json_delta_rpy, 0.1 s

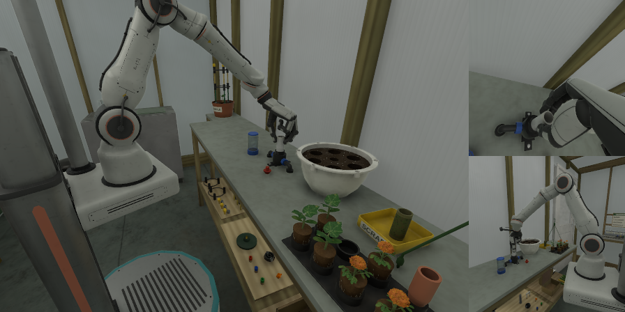R 677 -149 124, 0 1 -100, 66 -75 -1, 22, tips 22 43 176, 34 86 178, 8 87 177, -14 61 79, -31 60 72. Base. Camera -79 -722 455, 59 70 -41, 76 -65 -2

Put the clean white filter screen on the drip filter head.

{"arm": {"position": {"x": -1.2, "y": -0.1, "z": -1.2}, "grip": 0.05, "thumb": {"thumb_x": 1.7, "thumb_y": -0.1, "thumb_z": -0.9}}}
